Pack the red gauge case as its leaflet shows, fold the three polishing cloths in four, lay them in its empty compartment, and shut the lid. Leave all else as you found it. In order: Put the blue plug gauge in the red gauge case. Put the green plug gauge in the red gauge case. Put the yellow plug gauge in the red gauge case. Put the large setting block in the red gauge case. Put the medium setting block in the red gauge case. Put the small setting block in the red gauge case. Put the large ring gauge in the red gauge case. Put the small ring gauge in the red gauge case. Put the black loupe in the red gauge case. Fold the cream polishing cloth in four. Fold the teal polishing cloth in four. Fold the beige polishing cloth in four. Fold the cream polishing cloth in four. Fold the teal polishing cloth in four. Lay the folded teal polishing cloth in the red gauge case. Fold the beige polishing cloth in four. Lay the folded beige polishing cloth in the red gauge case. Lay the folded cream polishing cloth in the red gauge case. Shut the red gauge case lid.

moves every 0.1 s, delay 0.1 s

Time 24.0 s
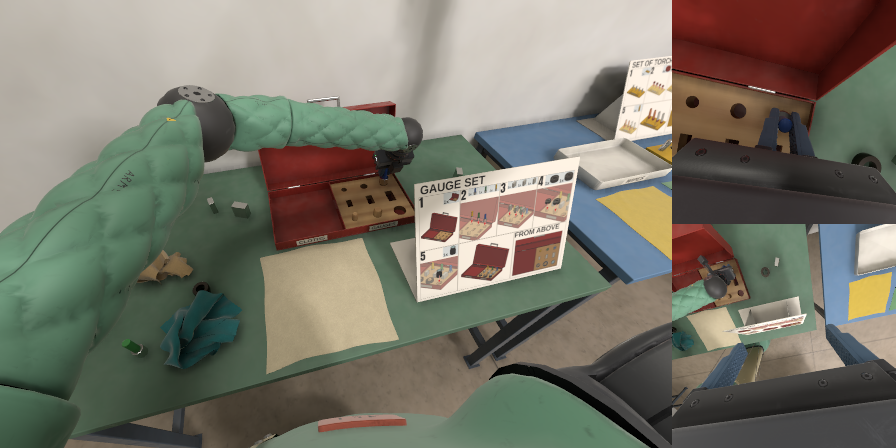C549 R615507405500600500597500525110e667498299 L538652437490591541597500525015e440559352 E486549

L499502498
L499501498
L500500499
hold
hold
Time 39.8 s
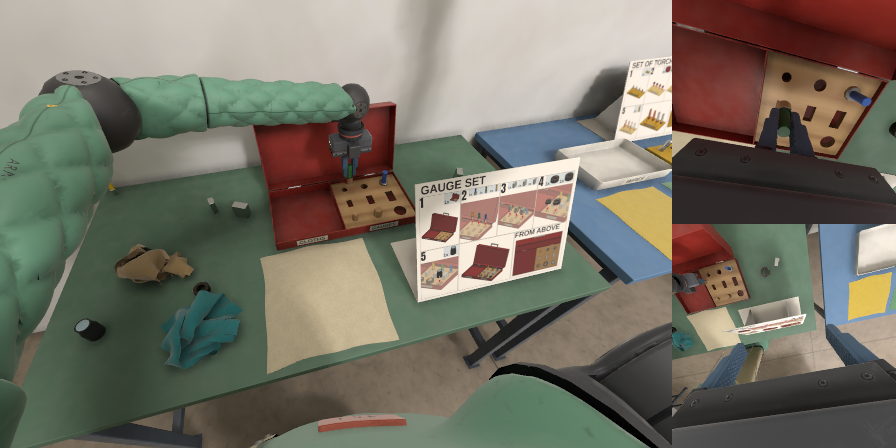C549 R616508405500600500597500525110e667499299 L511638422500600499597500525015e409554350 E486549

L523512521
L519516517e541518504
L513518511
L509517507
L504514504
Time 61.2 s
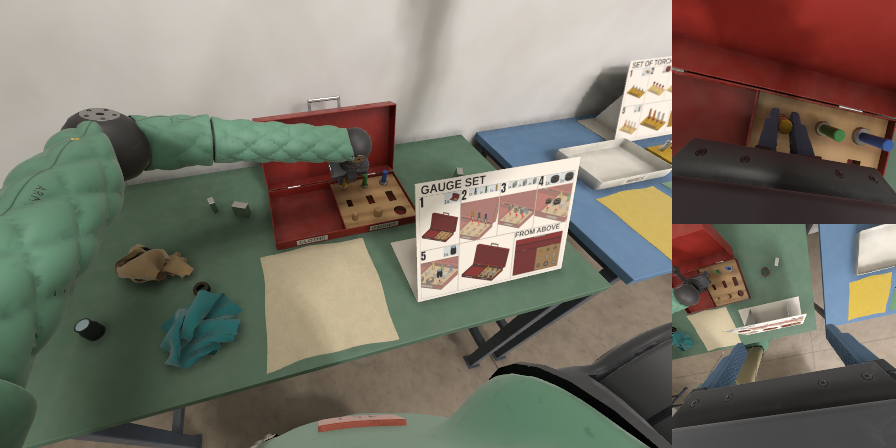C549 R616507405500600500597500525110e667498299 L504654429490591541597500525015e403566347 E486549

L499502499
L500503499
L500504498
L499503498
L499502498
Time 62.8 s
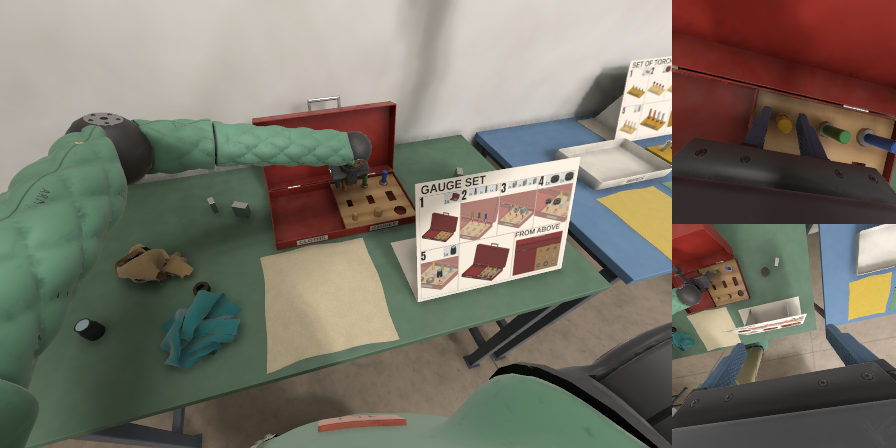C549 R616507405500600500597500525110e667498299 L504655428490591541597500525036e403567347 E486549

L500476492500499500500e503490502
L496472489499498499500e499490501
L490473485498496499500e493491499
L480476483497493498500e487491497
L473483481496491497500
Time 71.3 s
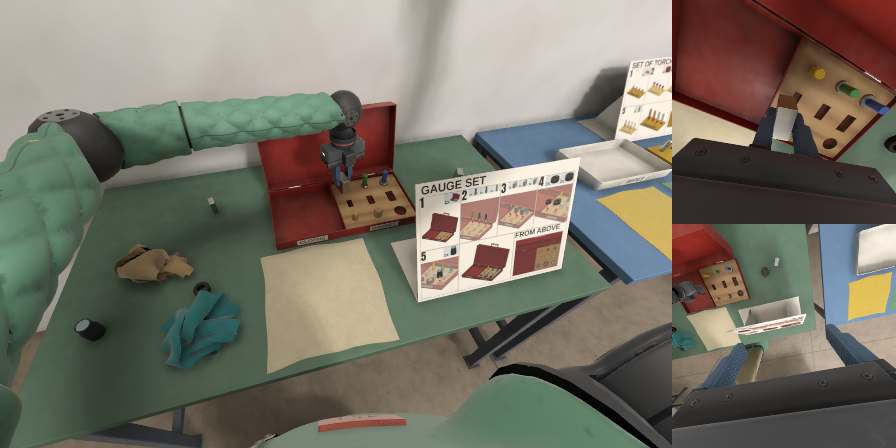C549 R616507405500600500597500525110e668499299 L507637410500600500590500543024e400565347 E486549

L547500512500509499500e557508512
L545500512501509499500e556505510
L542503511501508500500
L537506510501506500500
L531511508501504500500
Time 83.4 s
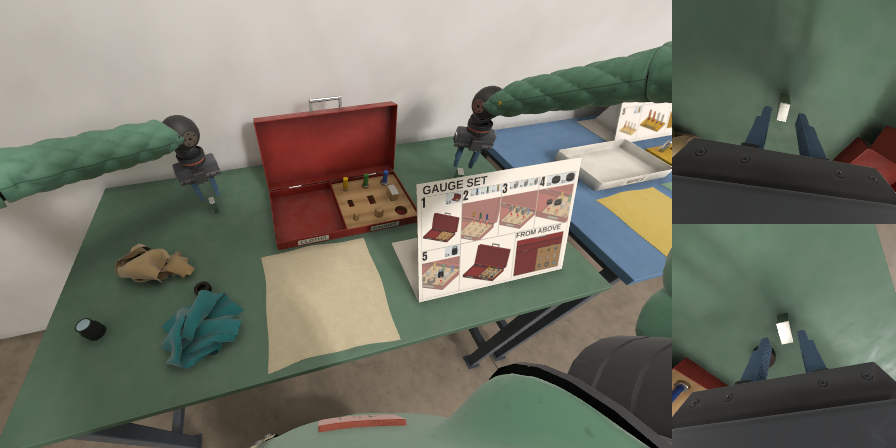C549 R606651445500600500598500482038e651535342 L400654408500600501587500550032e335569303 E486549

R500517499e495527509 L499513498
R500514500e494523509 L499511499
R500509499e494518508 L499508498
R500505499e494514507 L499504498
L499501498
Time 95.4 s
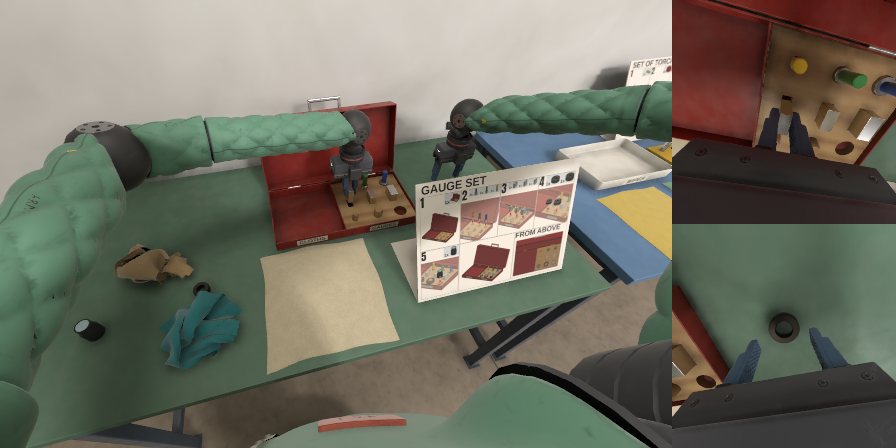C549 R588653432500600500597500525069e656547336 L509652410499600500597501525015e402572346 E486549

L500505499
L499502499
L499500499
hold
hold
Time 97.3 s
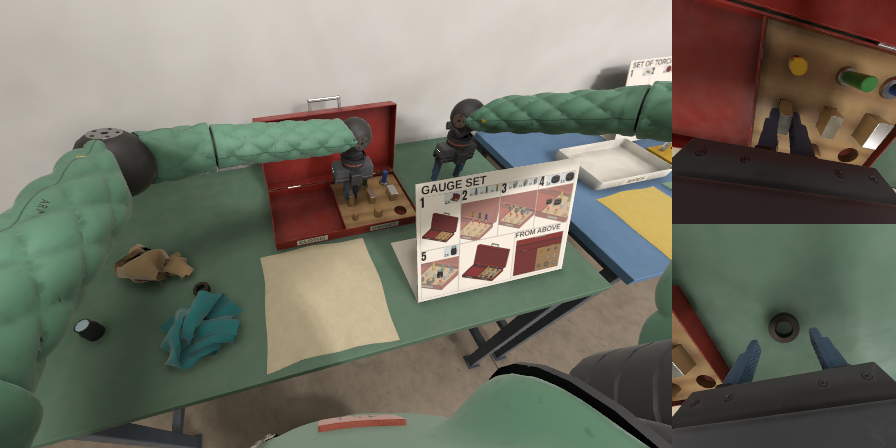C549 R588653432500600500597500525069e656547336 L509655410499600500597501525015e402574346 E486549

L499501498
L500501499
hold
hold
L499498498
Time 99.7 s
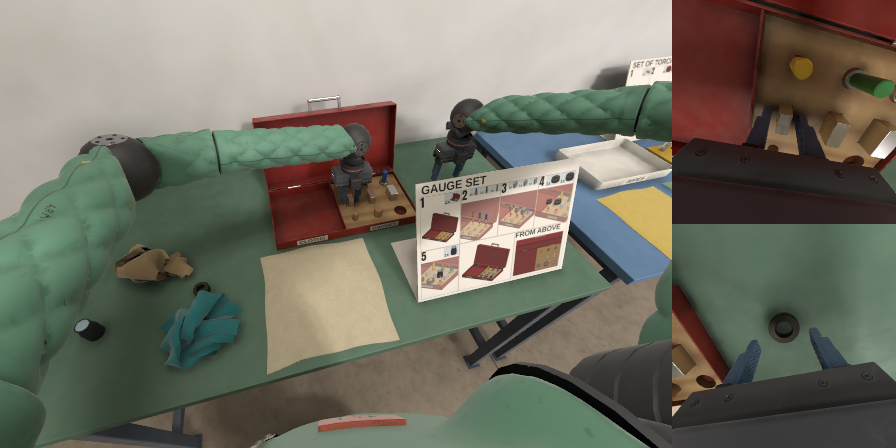C549 R588653432500600500597500525069e656547336 L509658410499600500597501525033e402576345 E486549

L496475496e501489502
L491472492e494487500
L485473486e487488498
L477478479
L469483473
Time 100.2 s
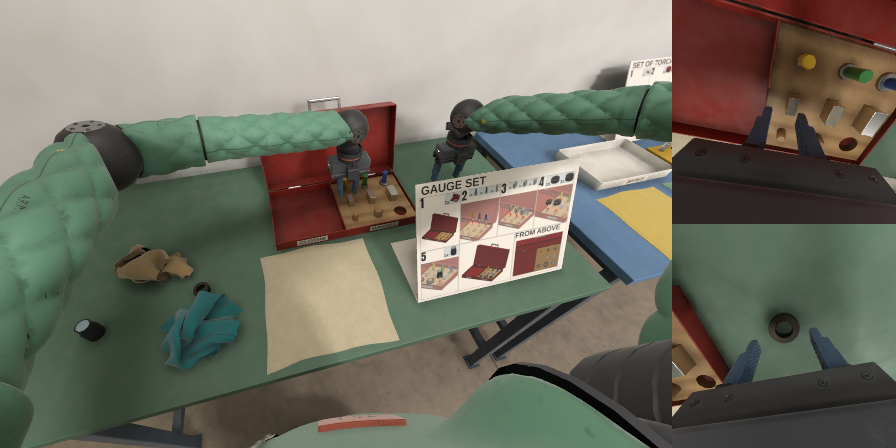C549 R588653432500600500597500525069e656547336 L504645406499600500597501525033e393568344 E486549

L465487470
L462489468e464496485
L462490468500500500500e463494483
L462492468500500500504
L462496468
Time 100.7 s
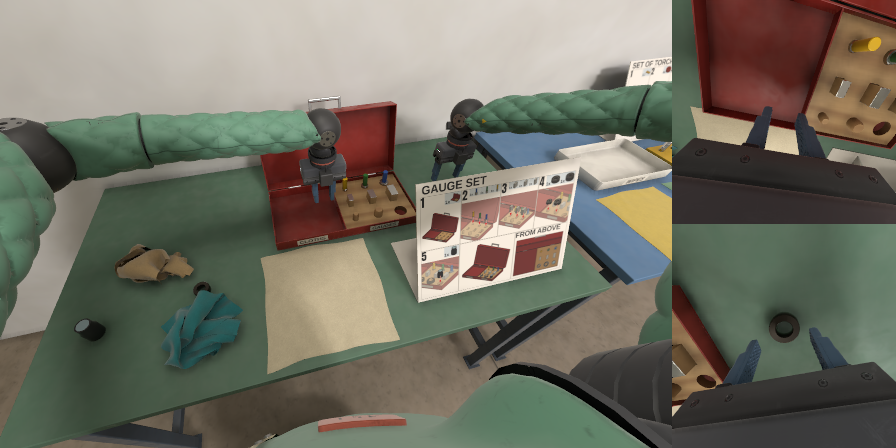C549 R588653432500600500597500525069e657547336 L485639390500600501597500525033e371564334 E486549

L460498469499500500507
L459500470e464499476
Re492501509 L459502469500500500504
L460502470
L459502470500500500504
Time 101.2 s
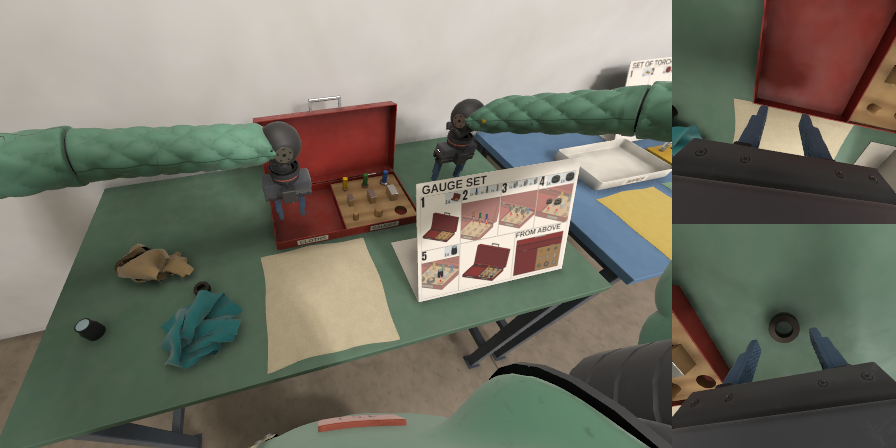C549 R588653432500600500597500525069e657547337 L464640374500600501597500525044e349563319 E486549

L460503470
L460503470499500500503
L459504470e469500466
L459503470500500500504e470498464
L459502470500500500500e471499462
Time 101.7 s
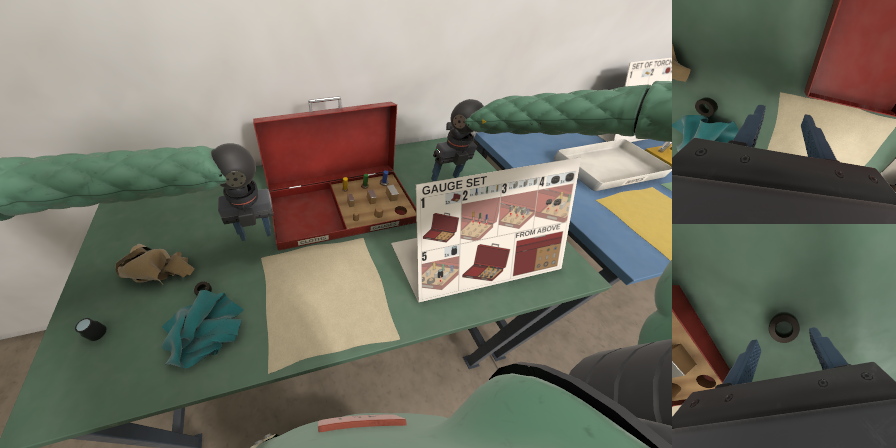C549 R589653432500600500597500525069e657547337 L443642359500600501597500525055e330563299 E486549

L460503471500500500503e473501461
L461505471e474500460
L464506473
L467509475
L471513478
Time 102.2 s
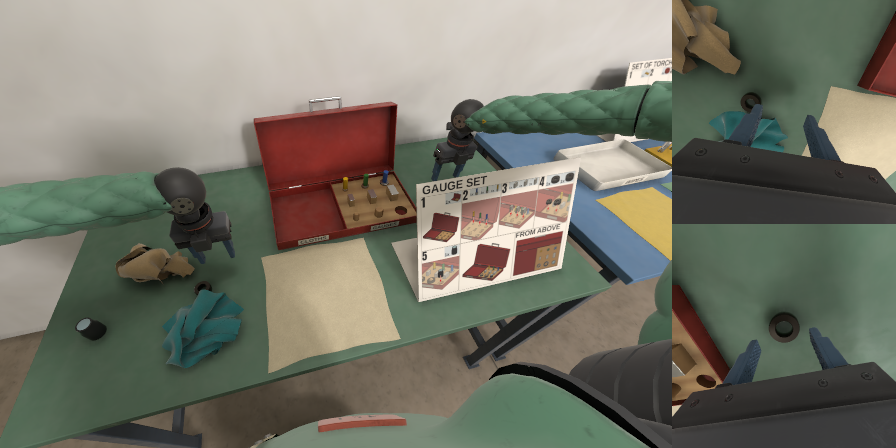C549 R589653433500600500597500525069e657547337 L423645344500600501597500525058e317563276 E486549

L477515482
L483515486
L490511491
L493507494
hold
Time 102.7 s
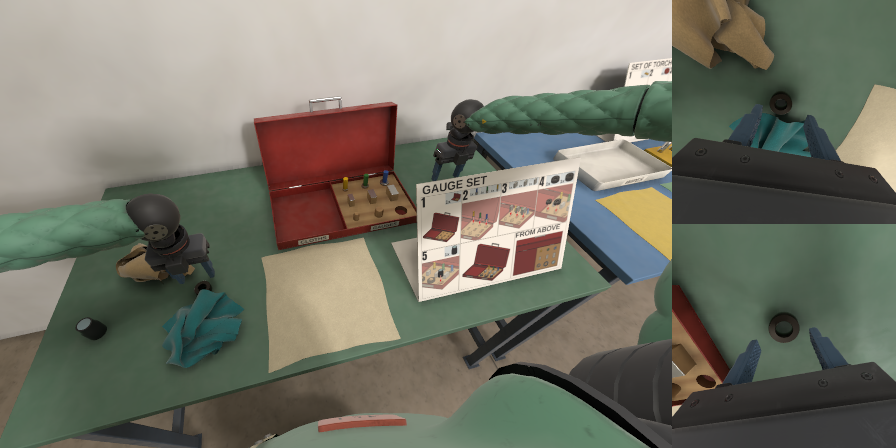C549 R589653433500600500597500525069e657547338 L413652337500600501597500525058e313566266 E486549

L499500498
hold
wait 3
L499500499
hold
hold
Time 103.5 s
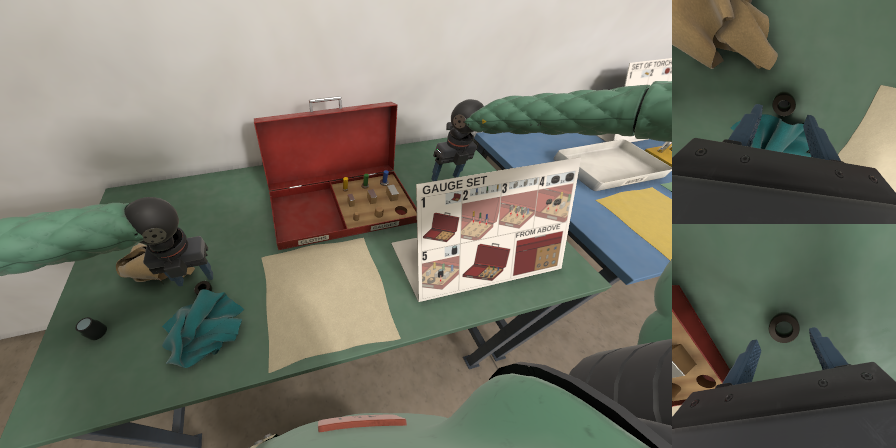C549 R589653433500600500597500525069e657547337 L413653337500600501597500525058e313566266 E486549

L500499499
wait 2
Le502496506
R499499498e492497508 Le502496505
Re492496509
Re491494510 L499500499e503496506
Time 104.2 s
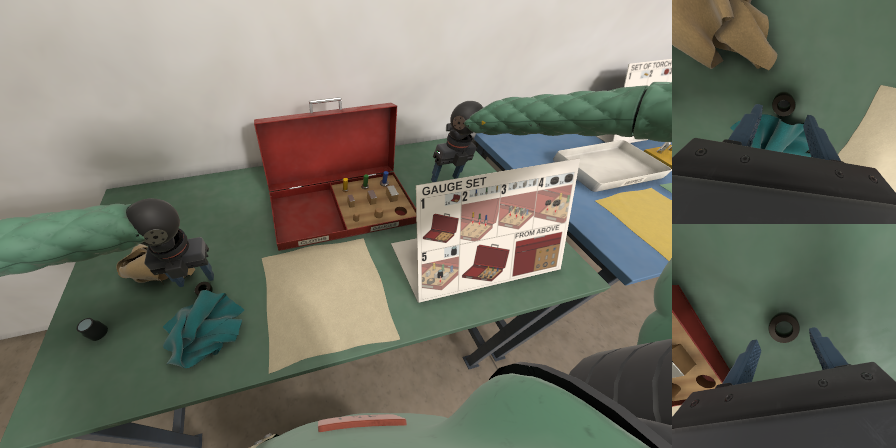C549 R589655433500600500597500525069e656547338 L413655337500600501597500525058e313566266 E486549

R500499499e491493510 Le503494506
Re490491511 Le504492506
Re490490511 Le504492507
Re490491511 Le504493507
Re490492511 Le504494506
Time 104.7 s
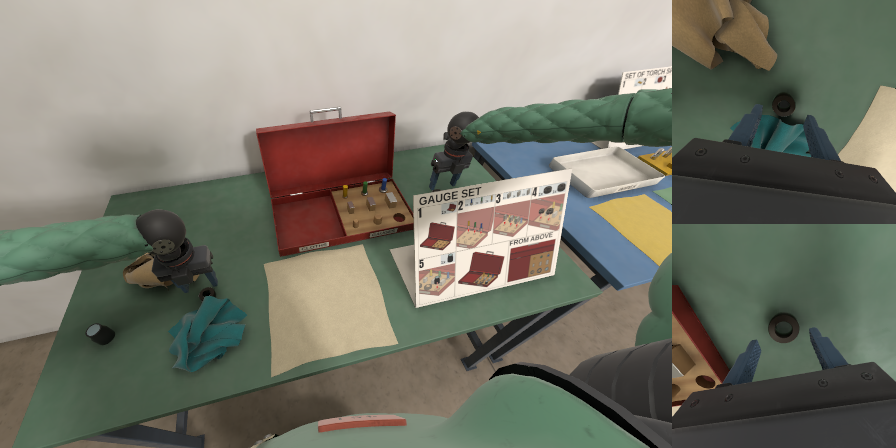C549 R589663433500600500597500525069e655549340 L413663337500600501597500525058e314569268 E486549

Re489490511 Le504491506
Re489490512 Le505491507
Re489490512 Le505491507
Re488490512 Le505491507
Re488490512 Le505491507
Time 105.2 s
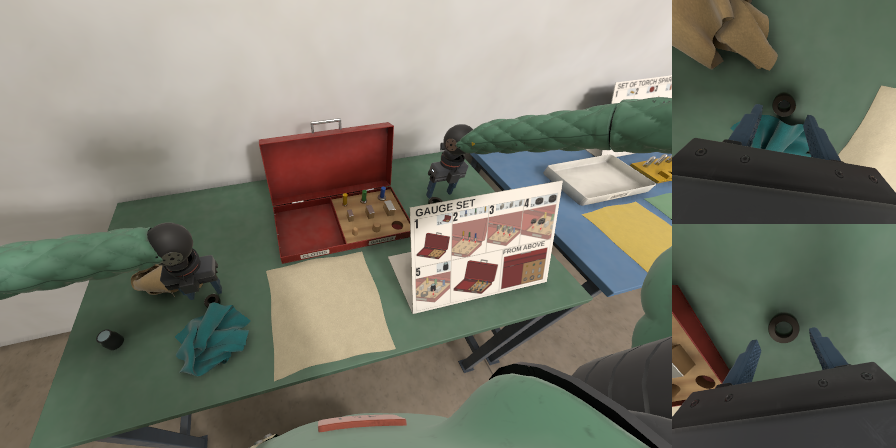C549 R589673433500600500597500525069e652553342 L413673337500600501597500525058e315574269 E486549

Re488491511 Le505490507
R499497499e488490512 Le505489508
Re488492511 Le505491507
Re489493510 L499498499e505492506
Le504493506
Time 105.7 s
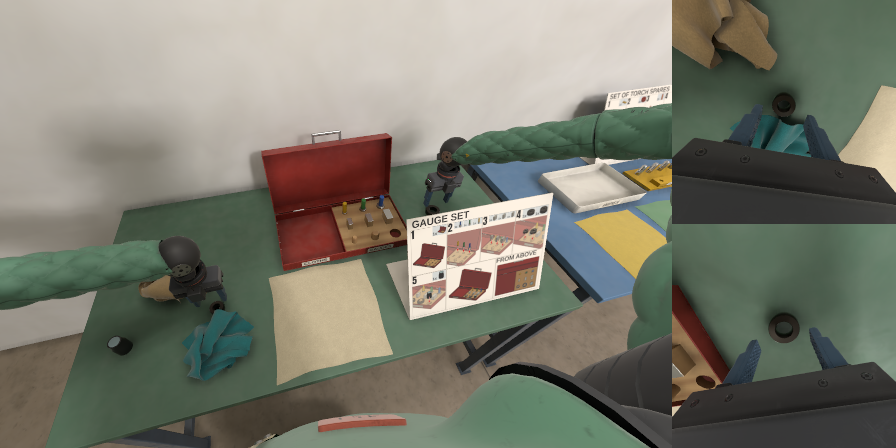C549 R589684433500600500597500525069e649558345 L413684336500600501597500525058e317579270 E486549

R500497498 L500499498
Re492500507 Le503500505
hold
hold
hold
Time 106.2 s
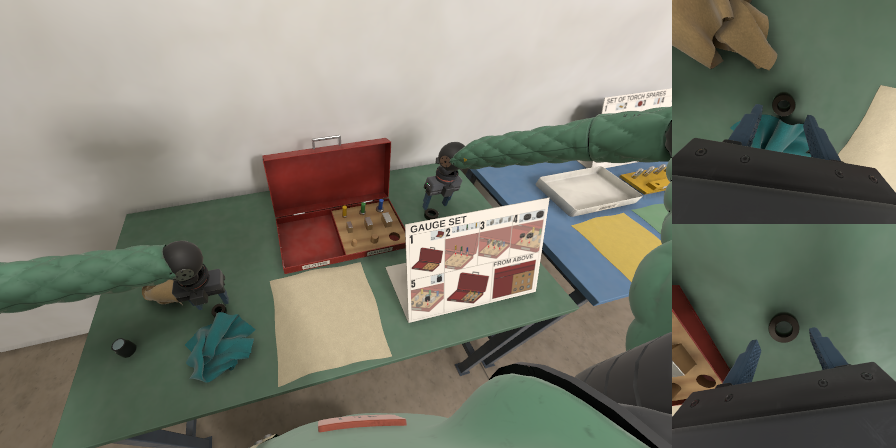C549 R589686432500600500597500525069e649558346 L413686336500600501597500525058e317580271 E486549

R499498499
hold
L500499499
R500500499 L500502499
R500504499 L499505499
R499508499 L499509498
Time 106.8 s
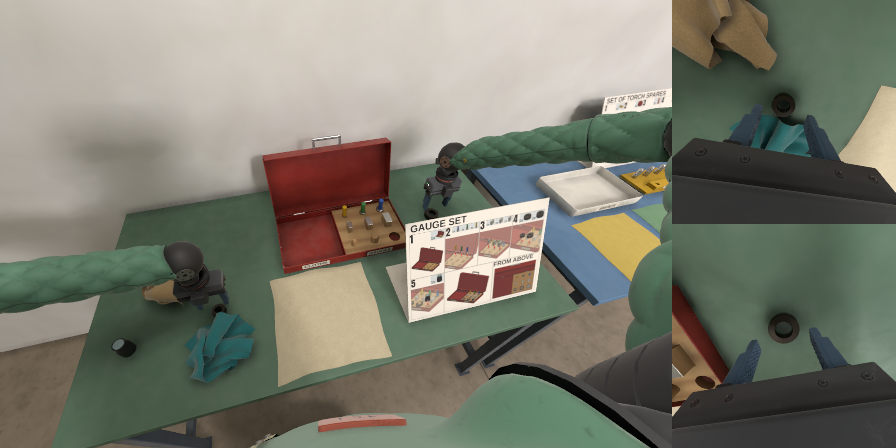C549 R589687433500600500597500525069e648559346 L413687336500600501597500525058e317580271 E486549

R499512499501500499497 L499513498500500500497
R499515499 L500517498
R500516500 L500518498
R500514500 L499516498500500500500
R499511499500499500500 L499512498
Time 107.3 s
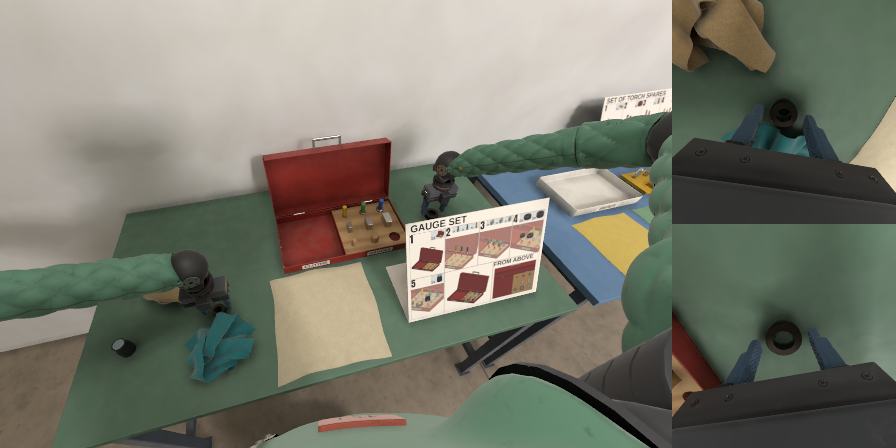C549 R589696433500600500597499525066e645563348 L413696336500600500597500525055e319585272 E486549

R499506499 L500508499
R500503499 L500504499
L499501499
hold
hold
R499498499500500500494 L500499499500500500494
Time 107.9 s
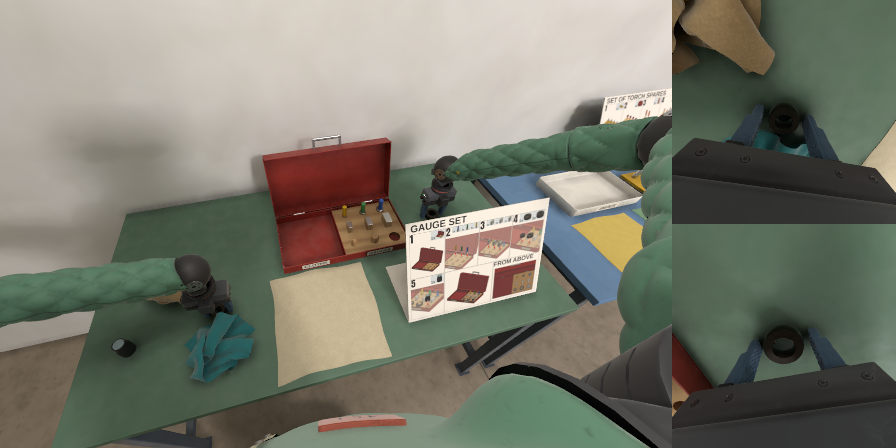C549 R589699433500600500597500525066e644565349 L413699336500600500597500525055e319587272 E486549

hold
L499499499500500500494
hold
R499498498500500500494 L499499498500500500494
L500499498
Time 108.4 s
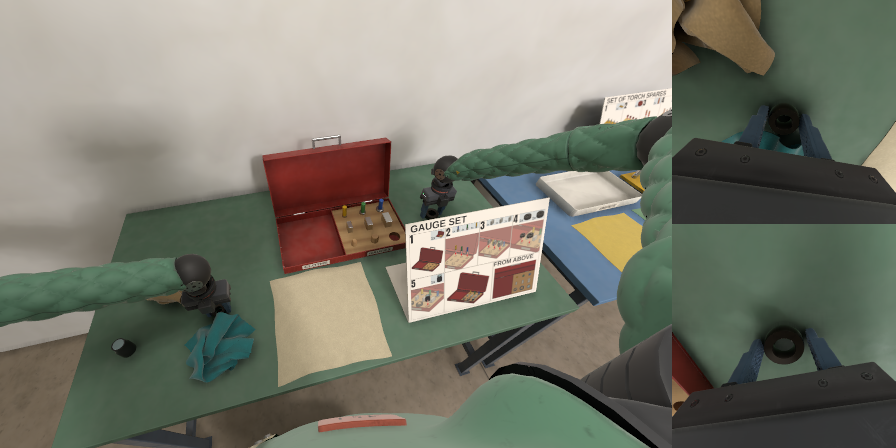C549 R589699433500600500597500525054e644565349 L413699336500600500597500525039e319587272 E486549

R500497498500500500494 L500499499500500500494
R500497499
hold
hold
R499497499500500500494
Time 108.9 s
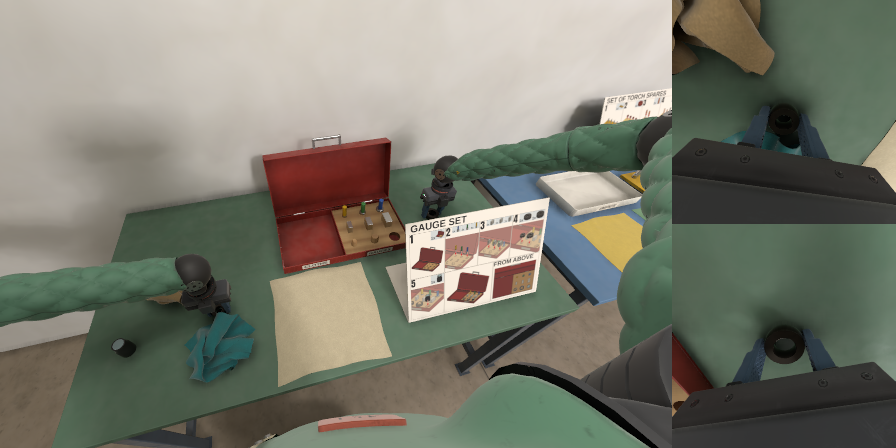C549 R589699433500600500597500525052e644565349 L413699336500600500597500525039e320587272 E486549

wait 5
R499497498
hold
hold
R500493499
R500487499
R499480498
R499474498500501499500
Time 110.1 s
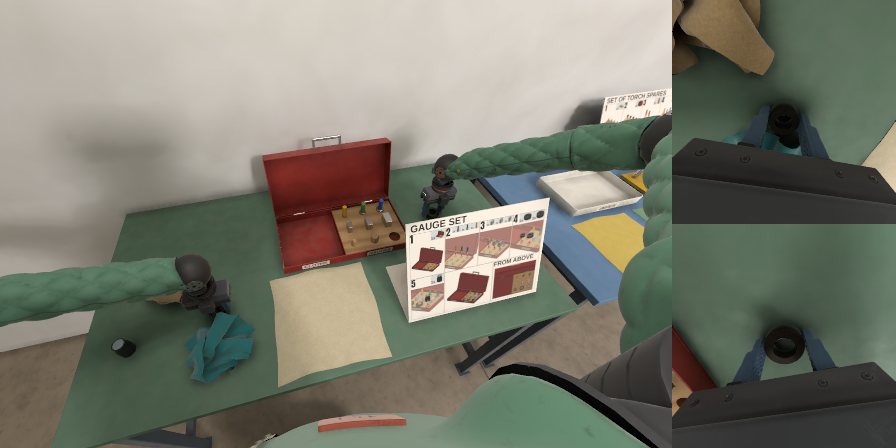C549 R589696433500600500597500525052e646563347 L413699336500600500597500525039e319587272 E486549

R498467498e501487500
R496464497e502486499
R491468494e500489500 Le502499506
R484474489500500500500e499492501
R475483484e493495507
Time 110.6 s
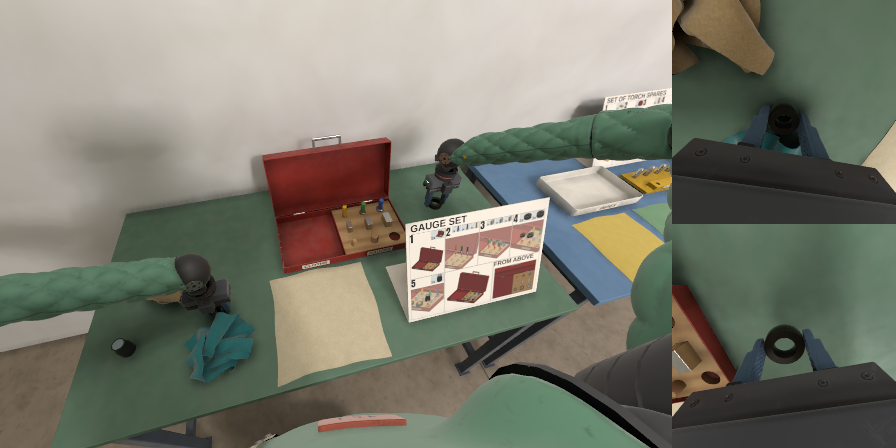C549 R586680431501600500597499525052e650555344 L413699336500600500597500525039e320586273 E486549

R469489480
R463494476
R460496475
R459497474
R459497473e482500516
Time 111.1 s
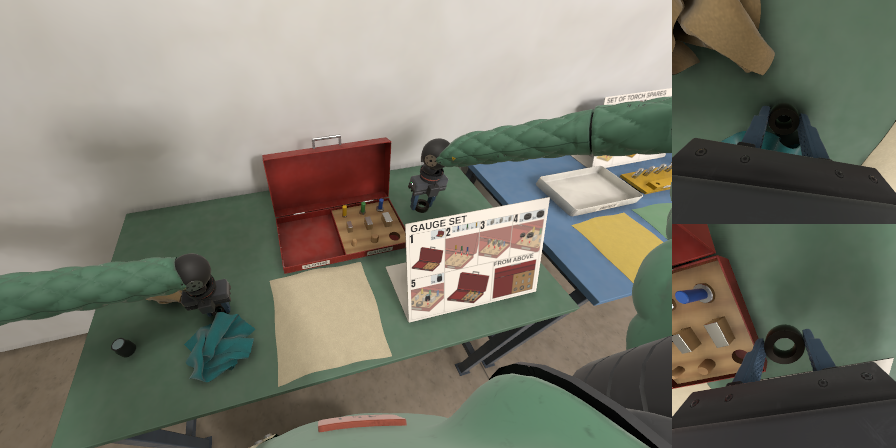C549 R568677420501600500597499525052e647554347 L413698336500600500597500525039e320586273 E486549

R460497474e479499518
R459497474
R460498474
R461499475
R463502477e473505520
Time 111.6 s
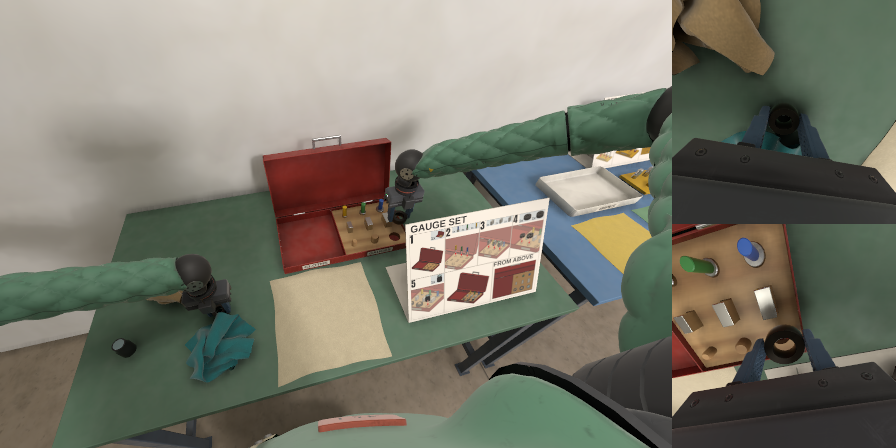C549 R547677407501600500597499525052e639554354 L413699336500600500597500525039e320586273 E486549

R468506482
R474510487
R480512490
R487511494
R494509497
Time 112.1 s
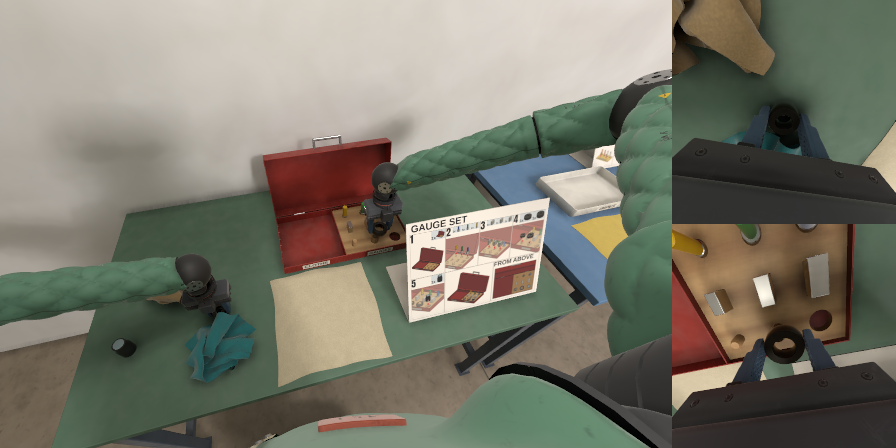C549 R532682399501600500597499525052e630558360 L413699336500600500597500525039e320586273 E486549

R498506498
R499502499
R500499499
hold
hold
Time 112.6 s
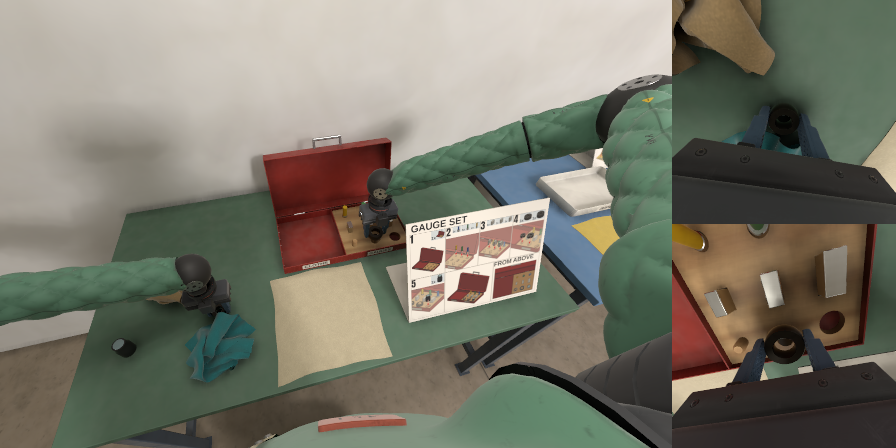C549 R531685399500600500597500525052e629559361 L413699336500600500597500525039e320586273 E486549

hold
hold
hold
R501499499
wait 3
R500499498
R500500498
R500501498
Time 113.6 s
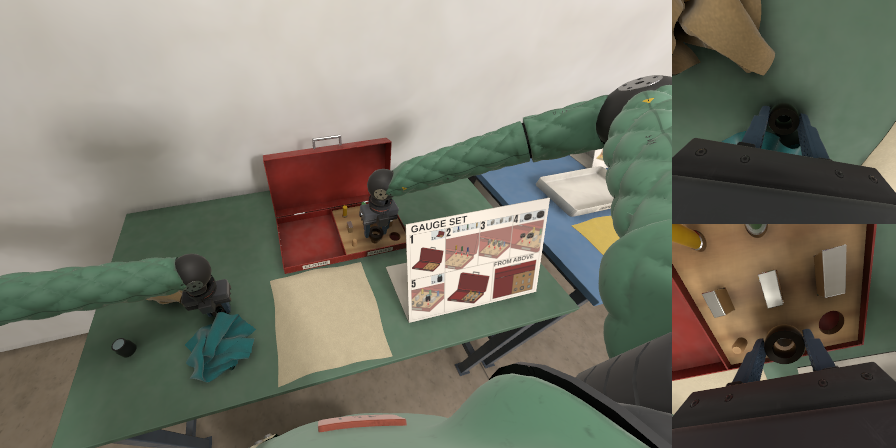C549 R531686399500600500597500525052e629559361 L413699336500600500597500525039e320586273 E486549

R500502498
R500503498
R501504498
R501504499
R500503499
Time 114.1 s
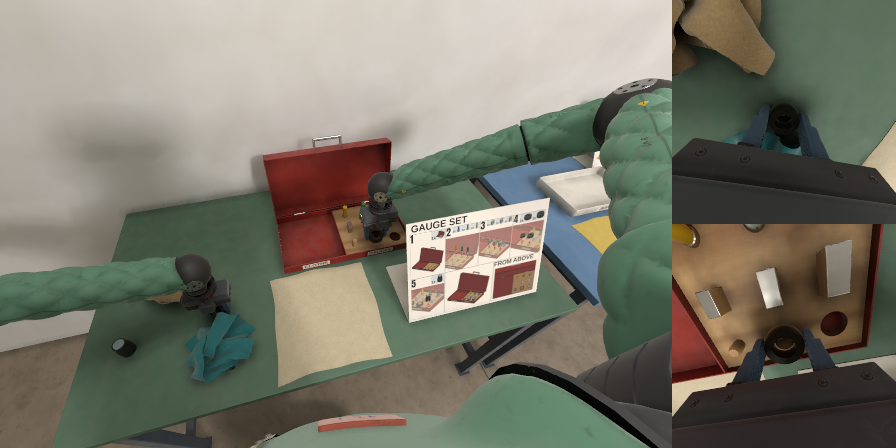C549 R532689399500600500597500525052e629561361 L413699336500600500597500525039e320586273 E486549

R500502499
R500501499
hold
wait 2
R500499499
R500501499
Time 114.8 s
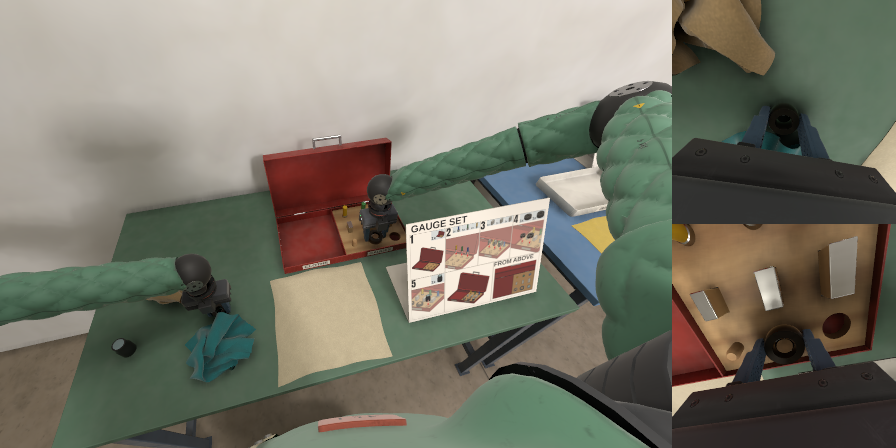C549 R531690399500600500597500525052e628562362 L413699336500600500597500525039e320586273 E486549

R500503499
R501503499
R501503499e491504505
R500501499e491503505
Re493503504
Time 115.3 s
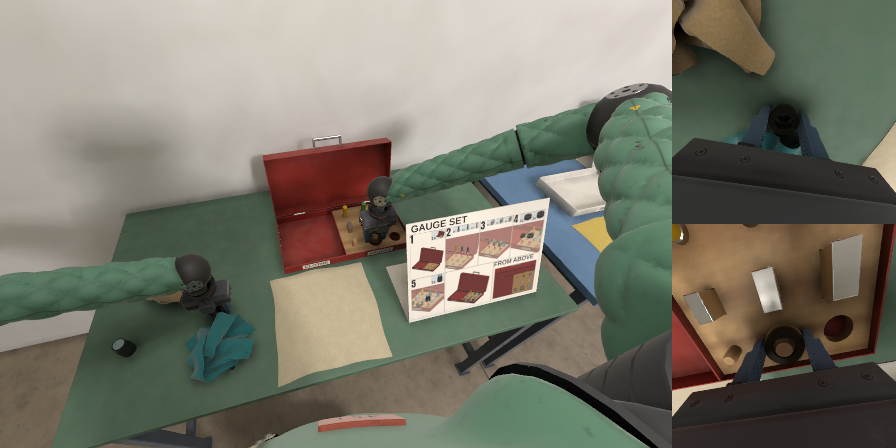C549 R532692399501600500597499525052e627562362 L413699336500600500597500525039e320586273 E486549

hold
R500498498
hold
R500499499500500500512
hold
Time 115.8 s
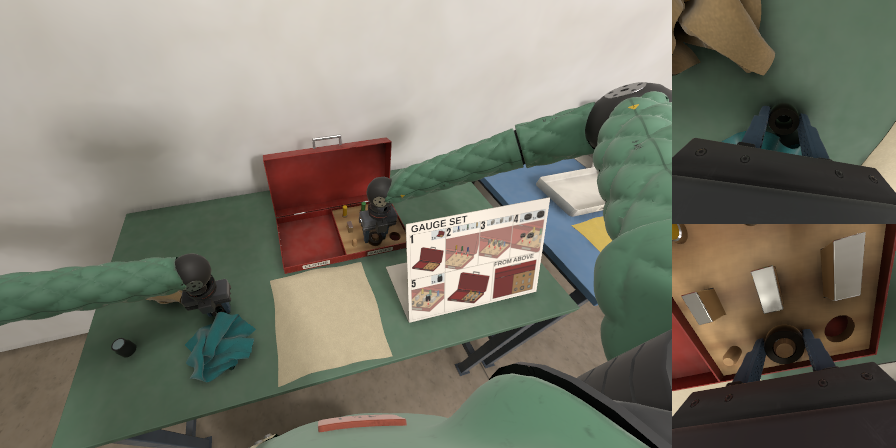C549 R531692399500600500597500525052e627562362 L413699336500600500597500525039e320586273 E486549

hold
hold
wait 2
R500495499 L499497500
R500491499 L499495502
R501484499 L499490505
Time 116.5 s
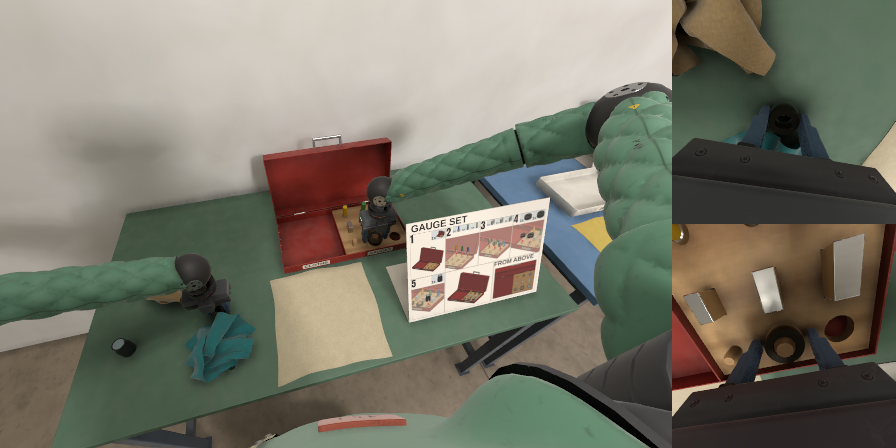C549 R531691399500600500597500525064e628562362 L413698337500600500597500525039e320586273 E486549

R502477500 L500484507
R503467501e505484498 L501475509
R505461501e506481497 L504468510
R508457504 L508464511
R512454505 L513464511e506488517
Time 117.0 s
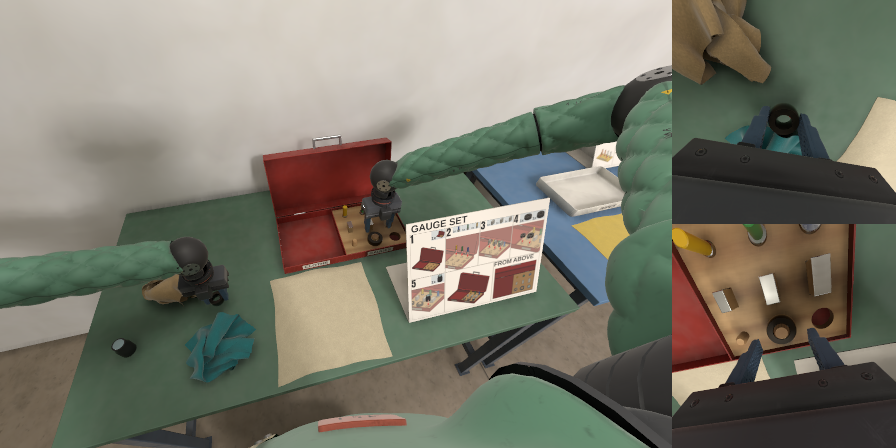C549 R534674400500600500597500525064e634553358 L414685342500600500597500525039e320580275 E486549

R517454506 L520471513e510491524
R522456507 L526478515e515495530
R526460507 L531487516
R529461507 L535492518
R532461507 L538496518
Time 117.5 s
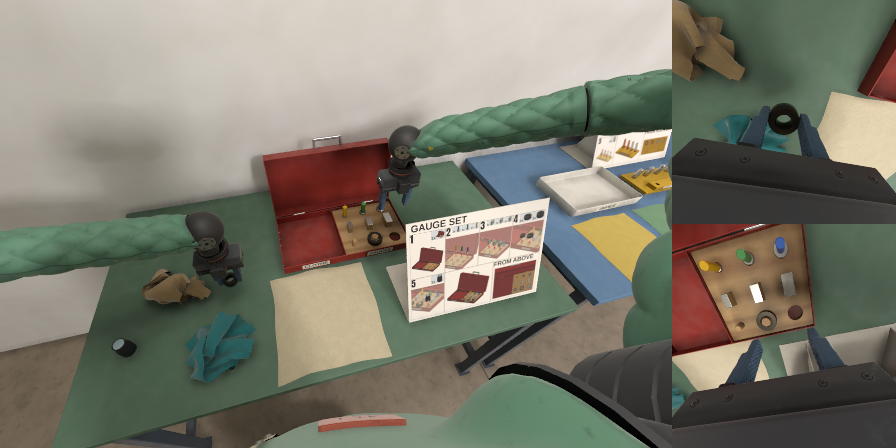C549 R546651405500600500597500525064e647544347 L429675351500600500597500525039e327579289 E486549

R531461506e518489482 L538496518e528508537
R530461506e515489483 L536496518e529505536
R530459507e515491483 L537495518e530506535
R531460507e514493483 L537496518e531507533
R531461506e513494484 L537496518e532507532
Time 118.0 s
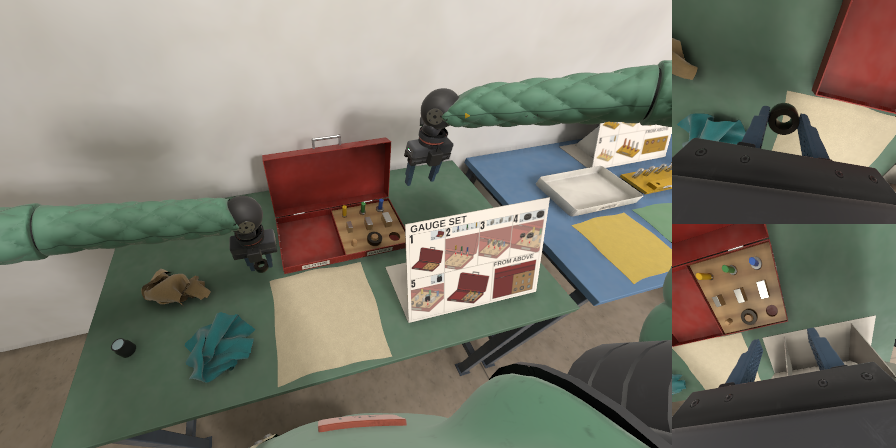C549 R562631409500600500597500525064e659539334 L449674361500600500597500525039e341582307 E486549

R530466501 L537497519e534508531
R529471497500500500497 L539498519e536508531
R529475492 L541498520e539508531
R529481487 L542499521e541508530
R529484483500500499494 L542500521e542508528
